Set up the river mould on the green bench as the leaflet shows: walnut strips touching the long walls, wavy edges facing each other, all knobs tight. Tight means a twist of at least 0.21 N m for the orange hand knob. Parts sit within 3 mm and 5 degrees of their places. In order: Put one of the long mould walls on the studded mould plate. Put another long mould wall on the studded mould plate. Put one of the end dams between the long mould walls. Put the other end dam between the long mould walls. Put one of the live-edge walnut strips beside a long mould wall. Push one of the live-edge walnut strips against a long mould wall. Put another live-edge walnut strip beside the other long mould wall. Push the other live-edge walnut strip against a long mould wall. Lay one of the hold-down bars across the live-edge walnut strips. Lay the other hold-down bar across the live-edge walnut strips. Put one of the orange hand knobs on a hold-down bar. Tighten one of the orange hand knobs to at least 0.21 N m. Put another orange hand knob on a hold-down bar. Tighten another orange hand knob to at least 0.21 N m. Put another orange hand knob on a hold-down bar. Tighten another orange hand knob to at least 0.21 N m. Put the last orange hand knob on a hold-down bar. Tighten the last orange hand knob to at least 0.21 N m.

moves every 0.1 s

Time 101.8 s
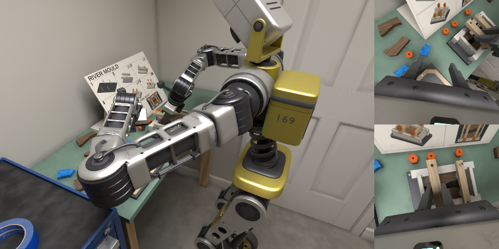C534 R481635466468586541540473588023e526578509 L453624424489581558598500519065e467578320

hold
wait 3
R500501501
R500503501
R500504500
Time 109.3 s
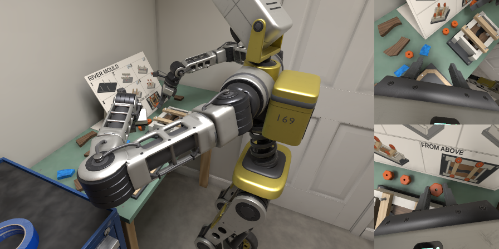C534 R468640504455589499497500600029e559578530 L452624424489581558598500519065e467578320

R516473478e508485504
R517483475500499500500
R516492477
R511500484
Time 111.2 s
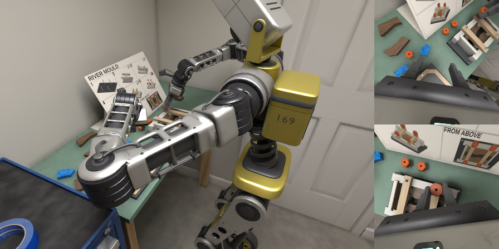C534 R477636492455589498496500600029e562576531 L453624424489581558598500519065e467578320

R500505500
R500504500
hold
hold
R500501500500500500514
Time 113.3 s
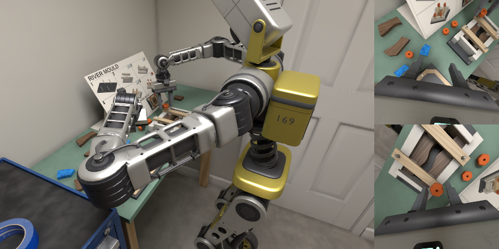C534 R478637492507599488417499444043e542572523 L453624424489581558598500519065e467578320

R500500501507448505500
R500500501505448506500
R500500500503448506500e501494501
R500500500502449506460
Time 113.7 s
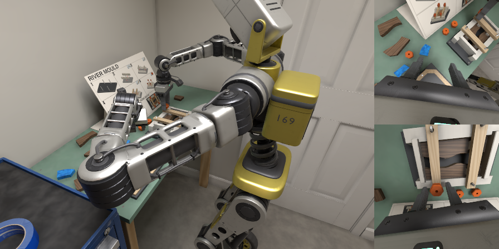C534 R478637492503600499482500402043e540570522 L453623424489581558598500519065e467578320

R499499500501462504460
R500500500500483501460
hold
hold
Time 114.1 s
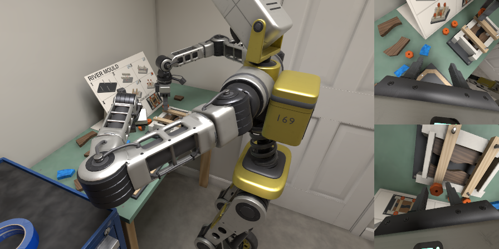C534 R478637492500600500507500400043e541570523 L453624424489581558598500519065e467578320

hold
R500500500500500500460
R500500500500500500490
R500500500500501500490
R500500500500516500490
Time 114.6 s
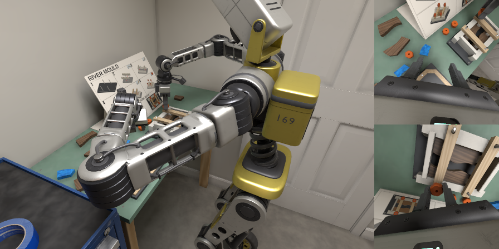C534 R478637492500600500506500400029e541570523 L453624424489581558598500519065e467578320

R500500500500539500500
R500500500500554500500
R500500500500558500500
R500500500501559500500
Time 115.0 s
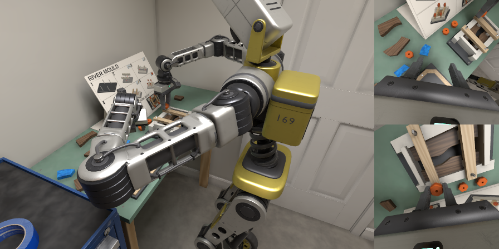C534 R478637492500600500439500421029e542571523 L453624424489581558598500519065e467578320

R500500500501559500500
R500500500500559500500e500499500
R500500501500558500500
R500500501501558500500
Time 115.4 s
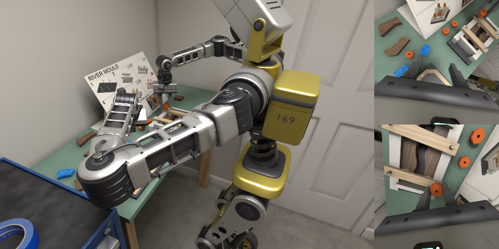C534 R478637492500600499400500498029e542571523 L452623424489581558598500519065e467578320

R500500501501559500500
R500500500500559500500e500498500
R501500500500559500500
R501500500501559500500
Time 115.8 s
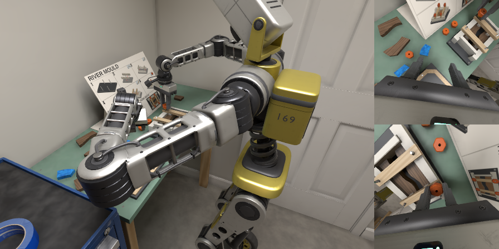C534 R478637492500600500436500577029e542571523 L452624424489581558598500519065e467577320

R501500500500559500500
R501500500500559500500
R501500500500558499500
R501500500500558500500e499497500
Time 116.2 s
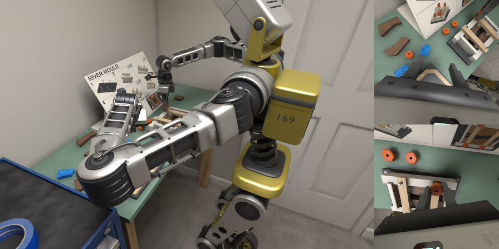C534 R478637492500600500520500598029e542572523 L452624424489581558598500519065e467577320

R501500500500559500500
R501500500500559499500
R501500500500559500500
R501500500500559500500
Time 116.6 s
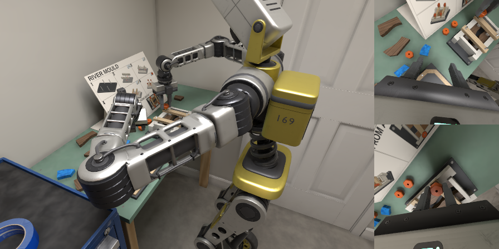C534 R478637492499600500589501546029e542571523 L452623424489581558598500519065e467578320

R501500500500559499500
R500500500500558500500
R500500500500558500500
R500500500500543500500
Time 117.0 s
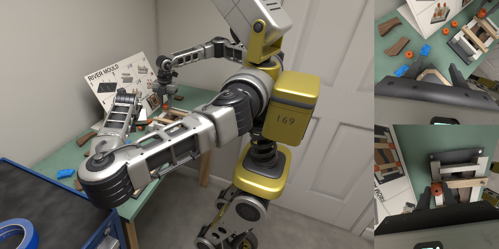C534 R478638492500600500592500460029e542572523 L453624424489581558598500519065e467578320

R500500500500520500510
R500500500500505500508
hold
R500500500500484500500
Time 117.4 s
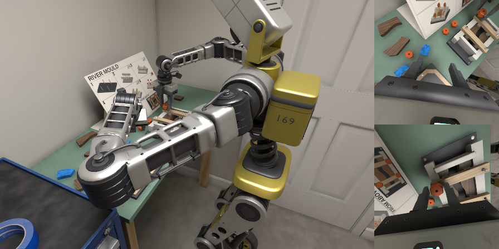C534 R478638492500600500583500445037e542573523 L453624424489581558598500519065e467578320

R500500500500460500500e500497500
R500500500500446500500
R500500499500442500500
R500500499500441500500
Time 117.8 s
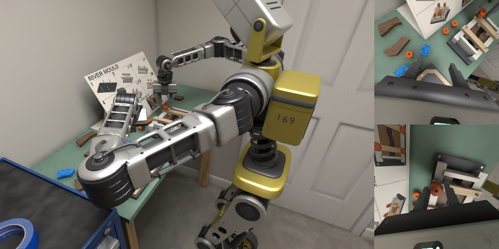C534 R478638492500600500599500514037e542572523 L453624424489581558598500519065e467578320

R500500500500441500500
R500500500500441500500
R500500500500441500500e500497500
R500500500500442500500
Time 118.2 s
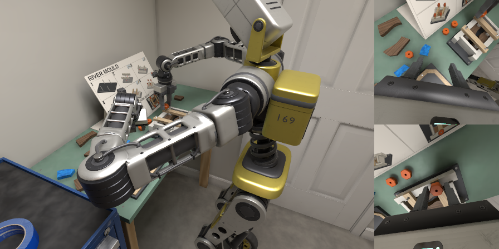C534 R478638492500600500551500586037e542572523 L453623424489581558598500519065e467578320

R500500500500442500500
R500500500500441499500
R500500500500441500500
R500500500500441500500
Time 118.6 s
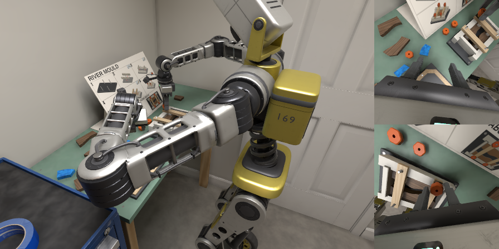C534 R478638492500600500465500594037e542571523 L452624424489581558598500519065e467577320

R500500501500441500500
R500500500500442500500
R500500500500442500500
R500500500500441500500e499495500
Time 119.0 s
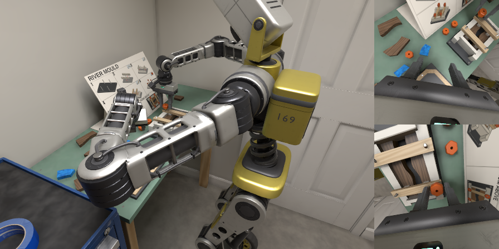C534 R478638492500600500405500532037e542571523 L453624424489581558598500519065e467577320

R500500500500441499500
R500499500500441499500
R500499500500442500500
R500500500500442500500
